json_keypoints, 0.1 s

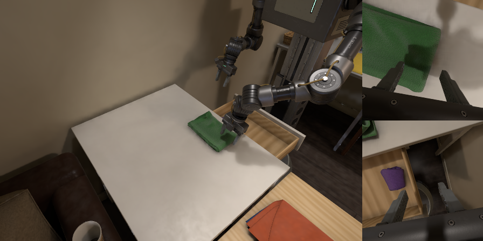R 323 -197 912, 23 -6 -97, 6 -100 7, 60. L 535 132 850, 12 -11 -99, -16 98 -13, 70. Base. Camera 1113 628 1627, -39 -63 -68, -85 52 0
{"right": {"points": [295.6, -190.3, 1028.9, 321.0, -157.4, 909.4, 325.7, -236.9, 915.2]}, "left": {"points": [520.8, 145.6, 968.2, 528.0, 176.5, 844.0, 542.4, 88.3, 855.6]}, "base": [0.0, 0.0, 0.000]}

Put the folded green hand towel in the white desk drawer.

{"right": {"points": [295.7, -190.6, 1028.8, 321.1, -157.6, 909.3, 325.8, -237.2, 915.1]}, "left": {"points": [525.3, 141.9, 945.1, 532.7, 173.9, 821.2, 548.0, 85.8, 832.1]}, "base": [0.2, 0.0, 0.000]}
